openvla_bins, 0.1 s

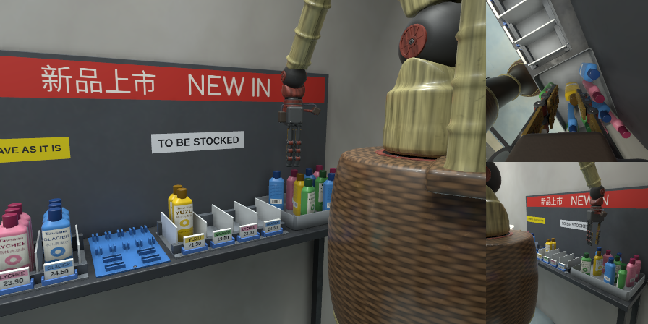R 165 -8 1109, -1 99 16, -10 -16 98, 38. Base. Camera 368, 0 -99 -16

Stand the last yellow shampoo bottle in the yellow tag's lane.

137 130 134 128 121 127 74 128 128 128
